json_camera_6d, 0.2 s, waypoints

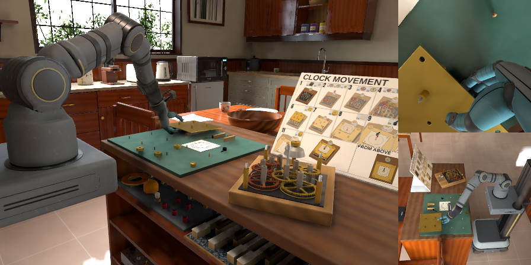R -78 -32 1179, 69 20 70, -28 96 1, 25, tips 13 20 104, 19 58 105, 5 59 105. Base. Camera 323, 1 -97 -26
{"arm": {"position": [-0.078, -0.032, 1.179], "rotation": [0.666, 0.204, -0.718, -0.285, 0.959, 0.009], "gripper": 0.025, "thumb": [0.013, 0.020, 0.104], "index": [0.019, 0.058, 0.105], "middle": [0.005, 0.059, 0.105]}, "base": [0.000, 0.000, 0.000]}

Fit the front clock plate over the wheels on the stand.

{"arm": {"position": [-0.074, -0.035, 1.182], "rotation": [0.666, 0.201, -0.719, -0.247, 0.968, 0.042], "gripper": 0.024, "thumb": [0.013, 0.020, 0.104], "index": [0.019, 0.055, 0.105], "middle": [0.005, 0.058, 0.105]}, "base": [0.000, 0.000, 0.000]}
